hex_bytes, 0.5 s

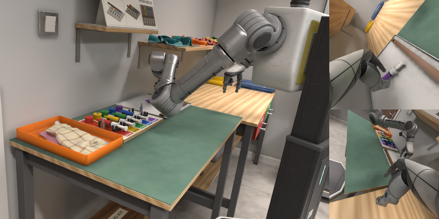R 402 305 1483, 0 100 0, -92 0 -40, 47, tips 12 8 134, 16 94 136, 7 47 81, -11 43 71. L 2 365 1438, -23 97 12, -49 0 -87, 16, tips 15 -28 134, 17 -74 135, 7 -47 80, -11 -44 71. Base. Camera 434, 3 29 96, 99 -11 0

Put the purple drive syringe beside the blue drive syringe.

8008008008008008008CF80080080080080080080080080080080080085C7099FD8037F480BD99800800800800800800800800800800800800800800800
